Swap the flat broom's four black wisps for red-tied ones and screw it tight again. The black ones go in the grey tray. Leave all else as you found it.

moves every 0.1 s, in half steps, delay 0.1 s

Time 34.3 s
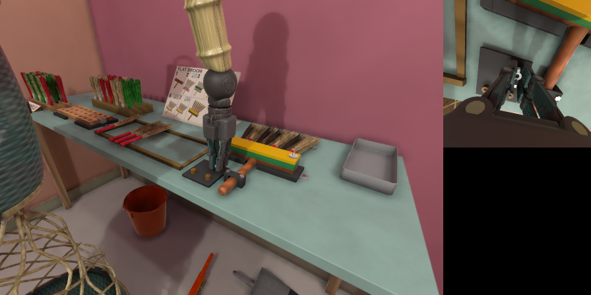C527 R498582384500600500584499446012e465411363

hold
hold
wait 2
R502498500
R502498498
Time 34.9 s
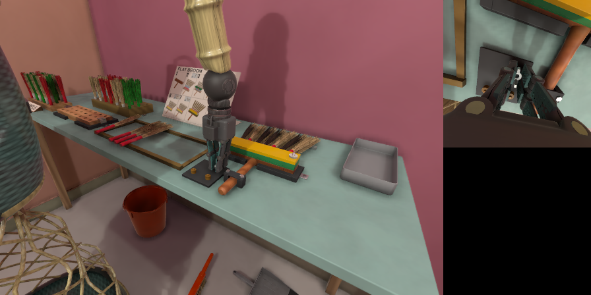C527 R498582384500600500585499447012e465411363

hold
hold
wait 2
R500502500
R500506500
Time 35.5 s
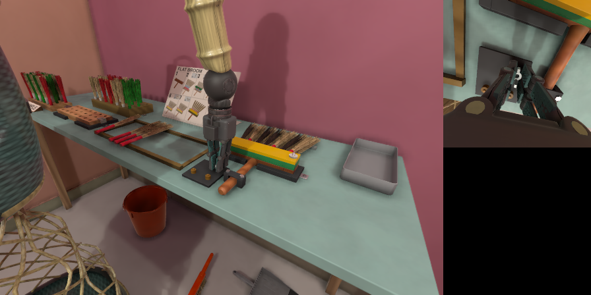C527 R499582384500600500585499447012e465411363

R500508500
R500506500
R498506500
R498506500
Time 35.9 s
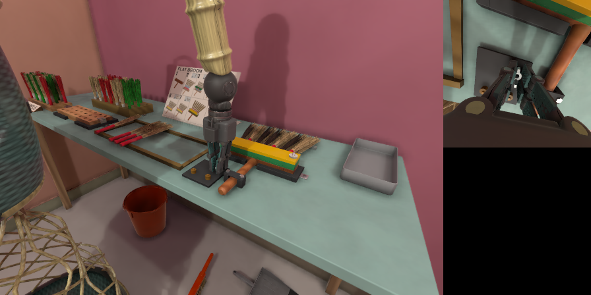C527 R499583384500600500585499447012e466412363

R500500500
hold
hold
R498500500
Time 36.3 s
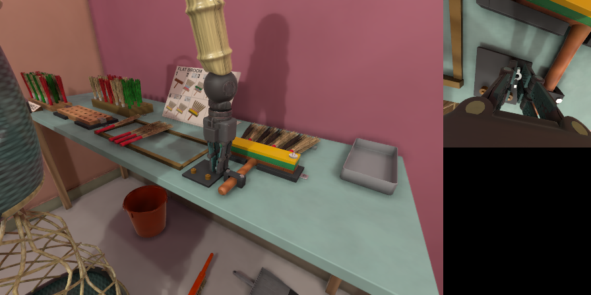C527 R499583384500600500585499447012e466412363

hold
hold
R500500500500500500522
hold
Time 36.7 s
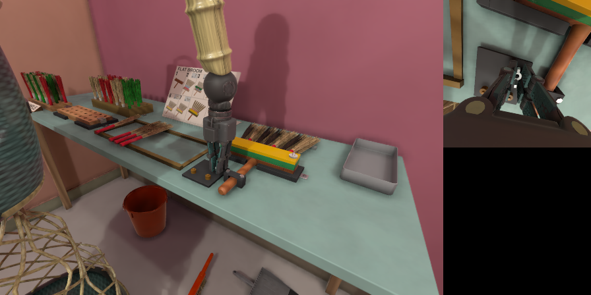C527 R499583384500600500585499447012e466412363

hold
hold
hold
R498498500
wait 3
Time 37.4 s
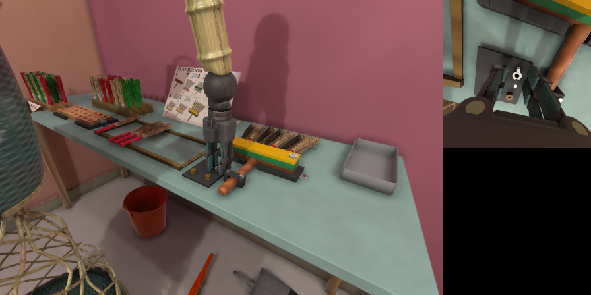C527 R498583384500600500585499447034e466412363

R500494500
R500484500
R500472500502500500500
R506462502
R524456504
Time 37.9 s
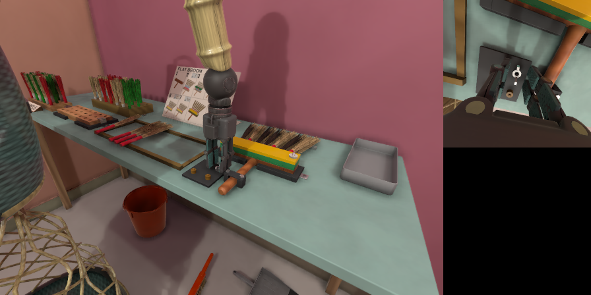C527 R499580384501600500585500447034e464409361

R544452509
R568456513
R588460515
R600472511
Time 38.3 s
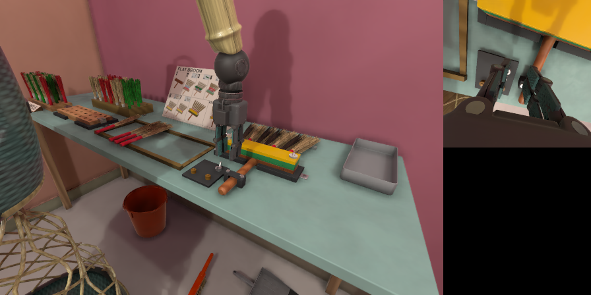C527 R508570386500600501585500447034e462405356

R604484507
R608492505500500498500
R608498503
R606502501
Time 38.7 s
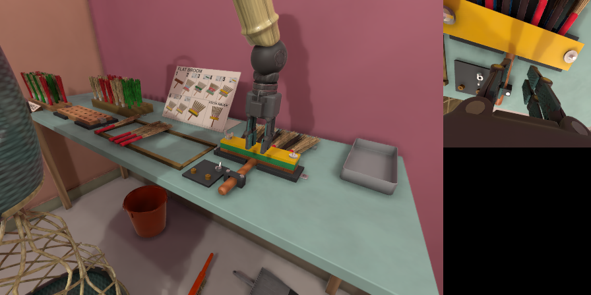C527 R530566387500600500585500447034e470410352

R600504501
R578512499
R552520501
R526520502
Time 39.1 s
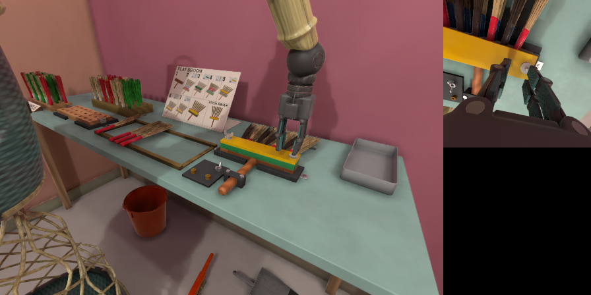C527 R551567386500600500585500447034e481418351

R508516502
hold
R498502500
hold
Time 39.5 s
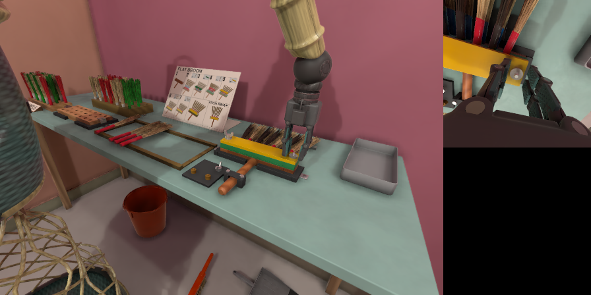C527 R555570387501600500585500447034e485421351

hold
R498500500
R498504500
R498506500
R500506500
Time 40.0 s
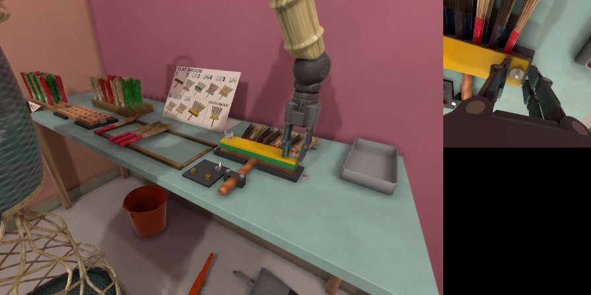C527 R555571387501600501585499447034e485422351

R500506500
R498506500
R498498500
hold
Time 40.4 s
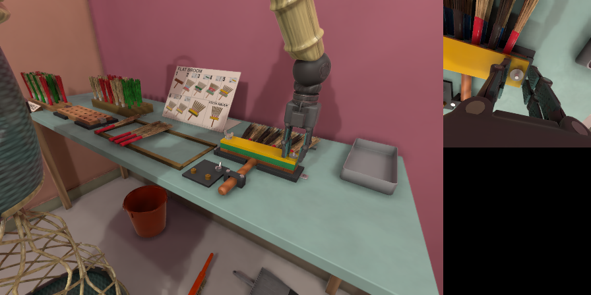C527 R555572387501600501585500447034e485422351

R500500500
hold
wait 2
R500500500500500500483
hold
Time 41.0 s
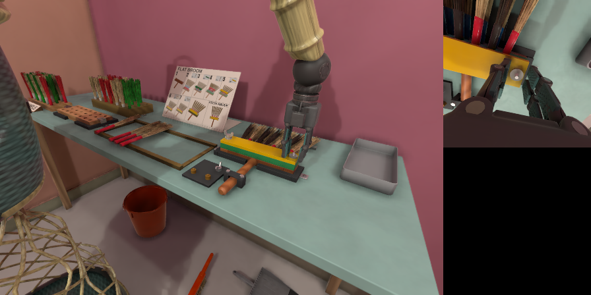C527 R555572387501600501585500447034e485422351

hold
hold
hold
R500498500500500500495
hold
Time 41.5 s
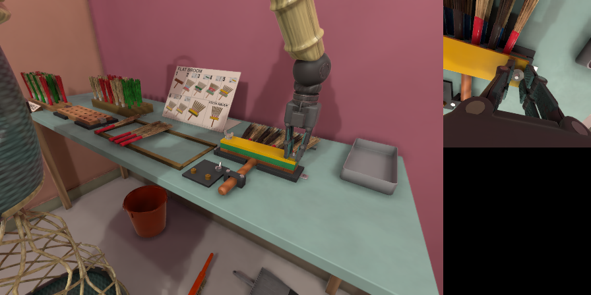C527 R555572387501600501585500447020e485422351

hold
hold
R498494500
R498488500
R498476500
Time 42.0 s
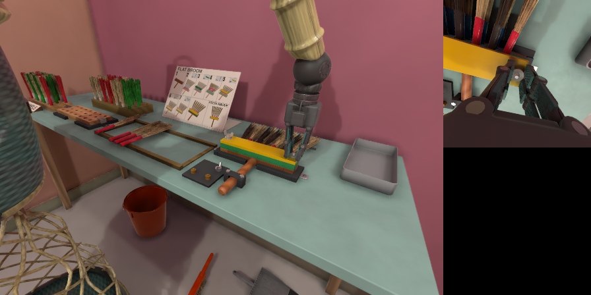C527 R555571387501600501585500447020e485422351

R494466500
R478464496
R456470491
R428482485
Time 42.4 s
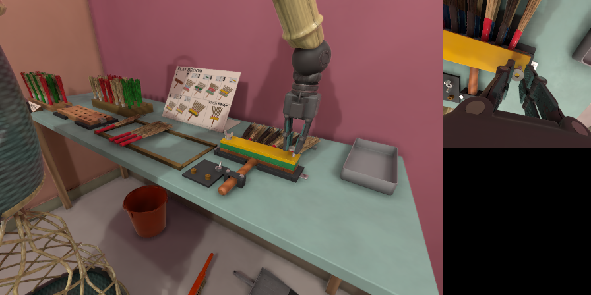C527 R551565386501600501584500447020e481417350

R406492481
R396500477
R394502477
R394508477
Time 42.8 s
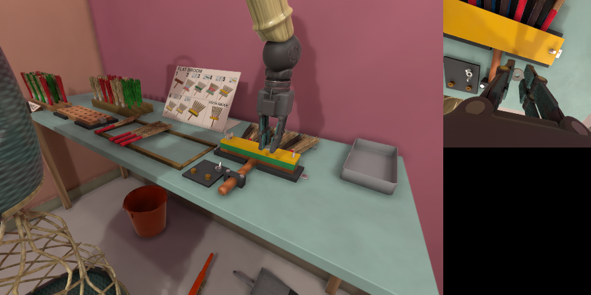C527 R531563382502600501584499447020e471409348

R394514475
R394520475
R398524475
R404528475
